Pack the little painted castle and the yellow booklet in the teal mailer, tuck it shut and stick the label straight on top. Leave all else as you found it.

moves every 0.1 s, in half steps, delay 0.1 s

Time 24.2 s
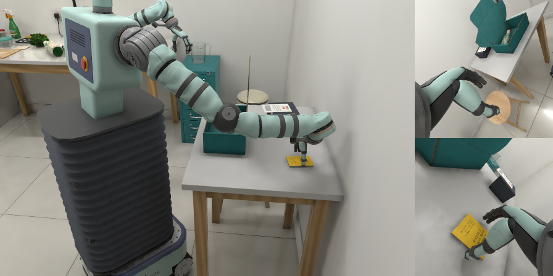C530 R581668493500600500498500600075t513495604i518583605m504583605e514611465 L469613644500600500412500547054t513494604i517427606m504427605e380592655

R498514501
hold
hold
R497500499
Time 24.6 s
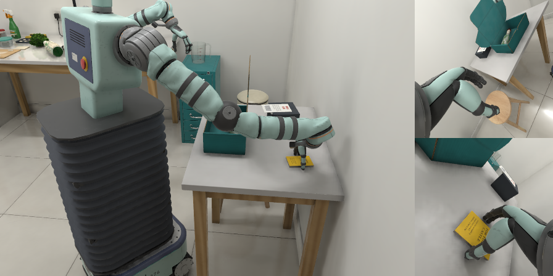C530 R581669493500600501499499600075t513495604i518583605m503583605e514611466 L469613644500600500412500547054t513494604i517427606m504427605e380592655

hold
Rt500504500i500496500m500496500
Rt500506500i500494500m500494500
Rt500506500i500494500
Rt500506500i500494500m500494501
Rt500507500i500494500m500494501
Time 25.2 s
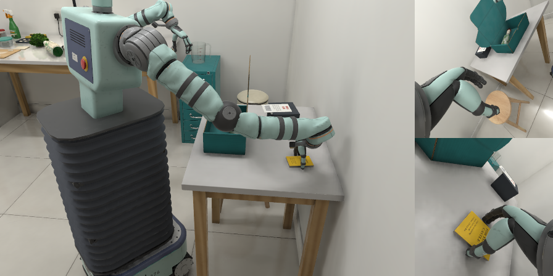C530 R581670493500600500499500600066t513500604i518578605m503580604e514612466 L469613644500600500412500547054t513494604i517427606m504427605e380592655

Rt500507500i500494500
Rt500506500i500494500
Rt500501500i500499500m500495500
hold
